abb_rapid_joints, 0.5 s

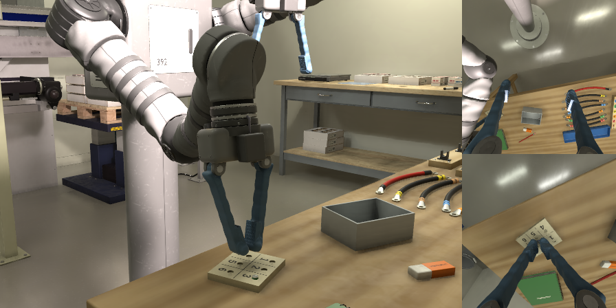R joints 45 -9 33 91 87 150 101, 594 -390 42, 16 -6 -98, 36 93 0, 5. L joints 111 17 -89 105 -105 111 -158, 416 -12 266, 0 0 -100, 49 87 0, 124. Camera 931 -880 299, -58 79 -22, 80 60 1
T_ROB_R: MoveAbsJ [45.2,-9.0,32.7,90.6,87.3,149.9,101.2], vmax, fine, tool0;
T_ROB_R: g_MoveTo 5.1;
T_ROB_L: MoveAbsJ [111.0,17.2,-89.3,104.8,-105.1,111.4,-157.8], vmax, fine, tool0;
T_ROB_L: g_MoveTo 124.0;

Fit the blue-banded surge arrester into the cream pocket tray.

T_ROB_R: MoveAbsJ [43.5,-8.1,32.4,90.2,91.3,147.2,104.3], vmax, fine, tool0;
T_ROB_R: g_MoveTo 0.0;
